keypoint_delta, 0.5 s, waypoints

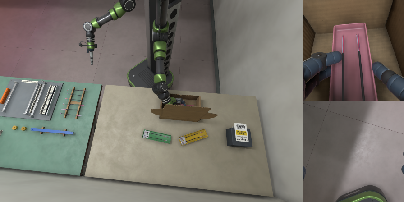R -536 1016 787, -35 90 -26, -35 14 93, 126, tips 0 -75 146, 12 74 147, -12 74 147. L 205 951 304, 79 61 -7, -21 15 -97, 45, tips 0 32 145, 12 -23 145, -12 -35 147. Base. Camera 995, -1 94 35, 100 1 0

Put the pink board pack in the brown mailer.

R500500501500501500500501500 L500506501503497512497502485t500499500i500500499m500501500 B500500500
